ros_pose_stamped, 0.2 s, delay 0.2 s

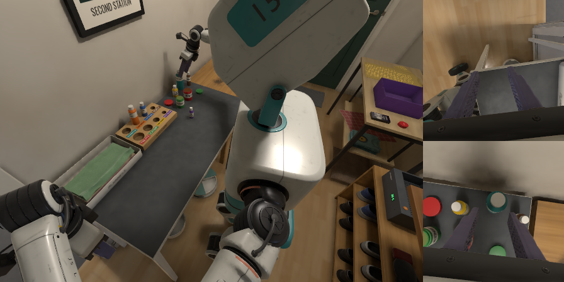R 528 -610 124, 37 -8 -93, -22 -98 0, 54. L 413 342 179, 1 0 -100, 97 -23 1, 52. Base. Camera 137 394 728, 12 -65 -75, -97 -24 5
right_pose: {position: {x: 0.5276, y: -0.6096, z: 0.1237}, orientation: {x: 0.975, y: -0.110, z: 0.190, w: 0.020}}
right_gripper: {position: 0.0543}
left_pose: {position: {x: 0.4127, y: 0.3425, z: 0.1795}, orientation: {x: 0.784, y: 0.621, z: 0.001, w: 0.003}}
left_gripper: {position: 0.0519}
base: {forward: 0.0000, left: 0.0000, turn_left: 0.000}

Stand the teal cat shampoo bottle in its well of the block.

right_pose: {position: {x: 0.5578, y: -0.6203, z: 0.0840}, orientation: {x: 0.975, y: -0.110, z: 0.191, w: 0.023}}
left_pose: {position: {x: 0.4131, y: 0.3425, z: 0.1793}, orientation: {x: 0.784, y: 0.621, z: 0.001, w: 0.003}}
